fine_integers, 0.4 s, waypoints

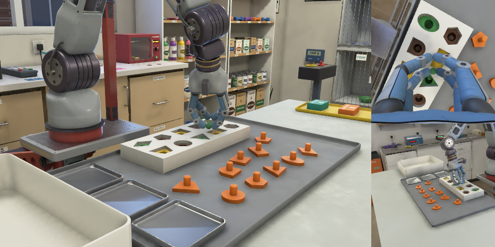R 710 138 74, -16 30 -94, 87 48 0, 0, tips 18 -8 145, 18 7 145, -18 13 146, -18 -14 146. Base. Camera 1270 -583 318, -64 72 -27, 74 67 1
71038,13834,7401,-14375,-24416,-2547,0,1842,-815,14520,1842,701,14477,-1842,1280,14645,-1842,-1383,14618,0,0,0

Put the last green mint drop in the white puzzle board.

65883,21742,7192,-14354,-24363,-2636,0,1842,-904,14623,1842,743,14525,-1842,859,14487,-1842,-923,14477,-3,-22,2
